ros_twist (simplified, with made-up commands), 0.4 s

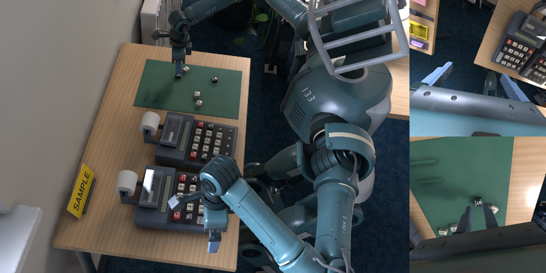R 509 -320 845, 0 0 -100, 13 -99 0, 25. L 328 401 1066, 0 0 -100, 15 -99 0, 110. Base. Camera 353 849 1963, 2 -61 -79, -99 -11 7

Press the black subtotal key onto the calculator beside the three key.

right_twist: {linear: {x: 0.003, y: -0.006, z: -0.007}, angular: {x: -0.01, y: 0.01, z: -0.07}}
right_gripper: {position: 0.025}
left_twist: {linear: {x: 0.000, y: 0.000, z: 0.000}, angular: {x: 0.00, y: 0.00, z: 0.00}}
left_gripper: {position: 0.110}
cmd_vel: {linear: {x: 0.000, y: 0.000}, angular: {z: 0.000}}
